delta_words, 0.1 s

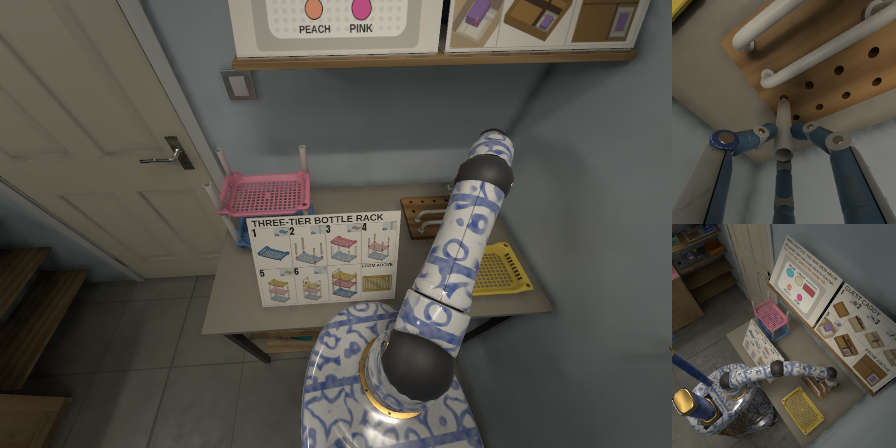R 461 668 651, 9 98 18, -56 -9 82, 15, tips 0 -17 146, 14 9 146, -11 6 146. Base. Camera 788, 0 80 60, 100 0 0

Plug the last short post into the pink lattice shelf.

R left 5 up 26 near 9 tipaway 5 tipright 2 close 15t500509496i489493493m510494494 B500500500
